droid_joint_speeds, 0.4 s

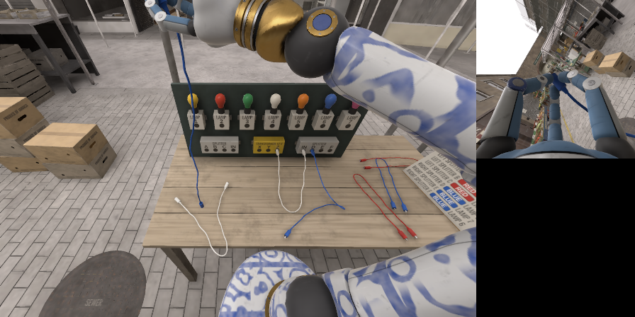R joints -91 -37 -38 105 29 9 130, 403 272 751, 49 86 16, 8 14 -99, 13, tips 0 -13 145, 14 6 146, -15 6 146. Torso joints 569. Base. Head 0 46. Camera 21 152 774, 70 0 -72, 0 -100 0

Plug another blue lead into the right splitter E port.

[-0.01, 0.01, -0.01, 0.00, 0.00, -0.01, 0.00, 1.00, 0.000, 0.000, 0.000, 0.000, 0.000, 0.000, 0.000, 0.000, 0.000, 0.000, -0.014, -0.199, 0.000, 0.00, 0.00]
